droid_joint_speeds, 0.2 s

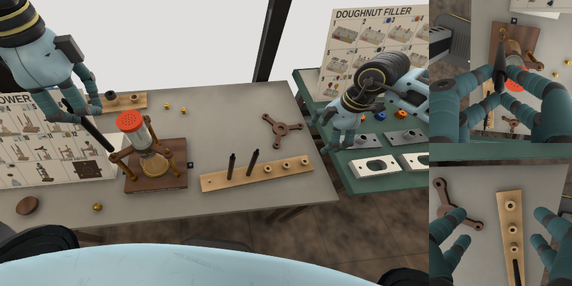R joints 78 62 -83 105 -97 87 32, 465 -278 153, 0 0 -100, -98 -20 0, 75, tips 19 -46 131, 19 45 131, -19 46 131, -19 -46 131. L joints 123 75 -91 130 -62 107 79, 324 260 360, 0 -1 -100, 94 34 0, 10, tips 18 12 130, 19 -14 130, -19 -6 127, -19 5 127. Torso joints 674. Base. Camera 121 8 620, 52 6 -85, 11 -99 0

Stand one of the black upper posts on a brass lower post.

[0.00, 0.00, 0.00, 0.00, 0.00, 0.00, 0.00, 0.33, 0.000, 0.000, 0.000, 0.000, 0.000, 0.000, 0.000, 0.000, 0.000, 0.000, 0.000, 0.000, -0.13, 0.14, -0.05, 0.11, -0.16, -0.09, -0.08, 1.00, 0.000, 0.000, 0.000, 0.000, 0.000, 0.000, 0.000, 0.000, 0.000, 0.000, 0.000, 0.000, 0.000, 0.000, 0.000, 0.00]
